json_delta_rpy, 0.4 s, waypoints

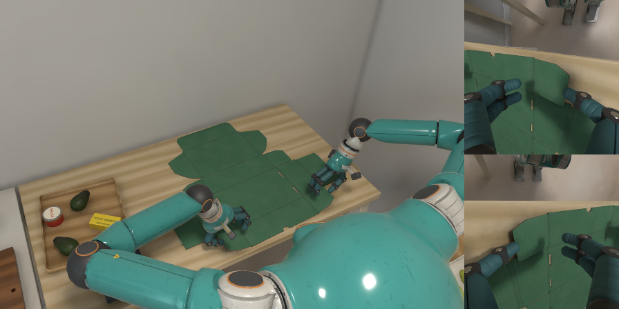R 406 -268 46, -2 44 -90, -4 90 44, 63, tips 0 -42 137, 12 38 139, -12 38 139. L 392 65 42, 3 -45 -89, -4 89 -45, 62, tips 0 41 137, 12 -38 138, -12 -38 138. Base. Camera -254 446 1028, 64 -37 -67, -48 -88 3

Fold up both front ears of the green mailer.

{"right": {"position": {"x": -14.7, "y": 37.6, "z": -0.4}, "rotation": {"roll": 1.7, "pitch": 0.3, "yaw": 0.1}, "grip": 0.38, "thumb": {"thumb_x": 0.0, "thumb_y": 18.9, "thumb_z": -3.4}, "index": {"index_x": 0.0, "index_y": 0.3, "index_z": 0.0}, "middle": {"middle_x": 0.0, "middle_y": 0.3, "middle_z": 0.0}}, "left": {"position": {"x": -2.7, "y": 21.6, "z": 0.2}, "rotation": {"roll": -1.1, "pitch": -0.2, "yaw": -2.3}, "grip": 0.36, "thumb": {"thumb_x": 0.0, "thumb_y": -16.4, "thumb_z": -3.0}, "index": {"index_x": 0.0, "index_y": -0.3, "index_z": 0.0}, "middle": {"middle_x": 0.0, "middle_y": -0.3, "middle_z": 0.1}}, "base": {"forward": -0.7, "left": 0.2, "turn_left": 0.0}}
